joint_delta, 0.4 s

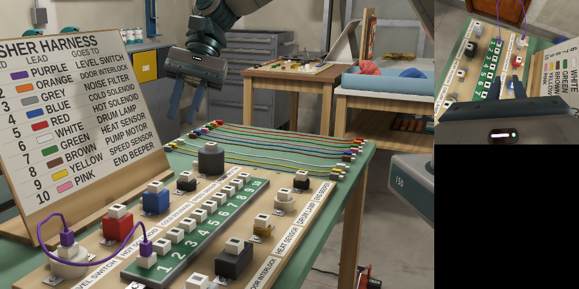R joints -8 31 -23 92 57 58 59, 662 36 209, 32 50 -80, 94 -25 22, 26. Torso joints 524. Base. Camera 672 871 417, -9 -95 -30, -100 9 0

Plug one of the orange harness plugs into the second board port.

R562500466481409535360500 B500500500
